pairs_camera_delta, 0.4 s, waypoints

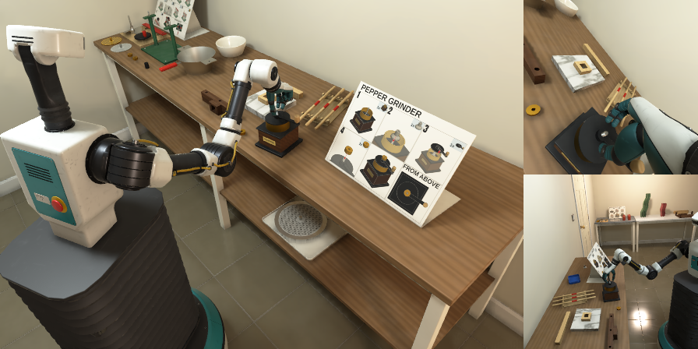R 56 -239 1430, 7 76 65, 45 -60 66, 38, tips 15 20 125, 24 73 125, 6 73 126, -10 40 66, -22 39 59. Base. Camera 909, -7 -76 -65

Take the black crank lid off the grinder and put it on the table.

position x=+1 y=+18 z=+16 grip=+1 thumb thumb_x=+0 thumb_y=+0 thumb_z=+0 index index_x=+0 index_y=+0 index_z=+0 middle middle_x=+0 middle_y=+0 middle_z=+0 ring ring_x=+0 ring_y=+0 ring_z=+0 little little_x=+0 little_y=+0 little_z=+0 | base forward=+0 left=+0 turn_left=+0.0
